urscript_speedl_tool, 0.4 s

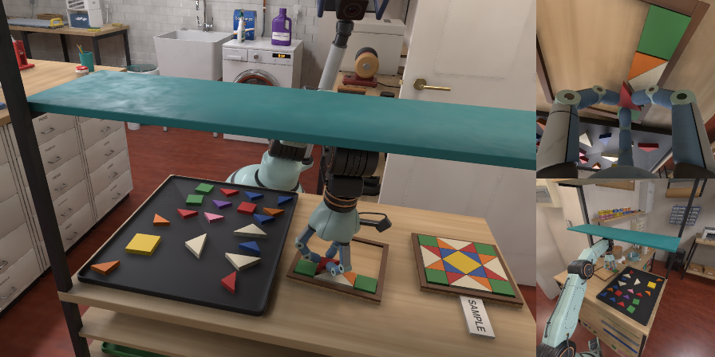R 135 516 625, -6 99 9, -58 4 -81, 19, tips 0 -18 132, 15 9 132, -15 8 132. Base. Camera 547, 2 47 88, 100 -4 0

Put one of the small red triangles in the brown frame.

speedl(in_tool([0.001, 0.006, 0.012, -0.01, 0.00, 0.00]), a=5)
rq_move(247)
set_thumb([0.000, -0.003, 0.002])
set_index([0.000, -0.001, -0.003])
set_middle([0.001, 0.001, -0.002])
set_base([0.000, 0.000, 0.000])
